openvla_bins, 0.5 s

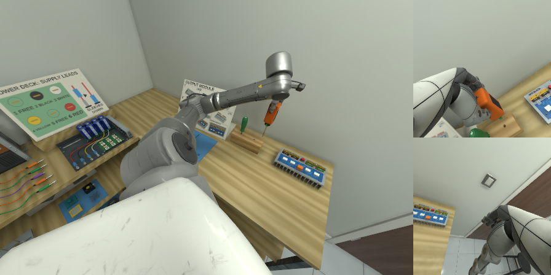R 471 105 253, 0 71 70, 89 -32 32, 104, tips 9 -10 133, 25 112 135, 7 113 135, -11 113 131. L 318 -139 648, 2 70 71, -62 57 -54, 35, tips 14 -24 134, 26 -75 136, 8 -75 136, -11 -47 60. Base. Head 63 45. Camera 660, 0 -71 -71

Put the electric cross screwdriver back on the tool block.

128 128 128 128 128 128 255 128 128 128 128 128 128 128 128 128 128 128 128 107 131 149 127 126 126 50 128 128 128 128 128 128 128 128 128 128 128 128 128 128 128 128 128
